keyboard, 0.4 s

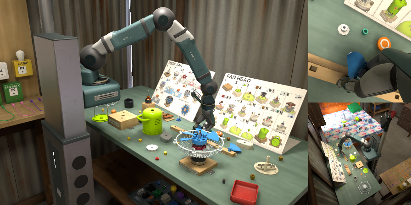R 208 584 1190, -56 80 -21, 75 60 28, 0, tips 43 34 123, 20 42 116, 5 40 64. Base. Camera 615, 0 33 94, 100 0 0

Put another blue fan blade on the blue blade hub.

> d1 f3 s2
